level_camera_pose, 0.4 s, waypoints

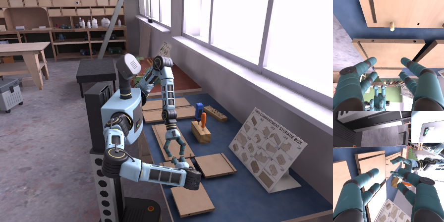R 47 743 935, -22 42 88, -10 -91 41, 38, tips 19 -27 131, 19 27 131, -19 27 131, -19 -27 131. L 46 795 1117, 15 79 -60, 97 0 25, 50, tips 18 33 131, 19 -33 131, -19 -33 131, -19 33 131. Base. Camera 1735, 0 43 90, 100 1 0
R512686484478542588490409541038t500500500i500500500m500500500r500500500 L512699529515579440597500525050t500500500i500500500m500500500r500500500 B500500500

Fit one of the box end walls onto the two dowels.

R512696484478542588490409541038t500500499i500500501m500500501r500500501 L511699529515579440597500525050
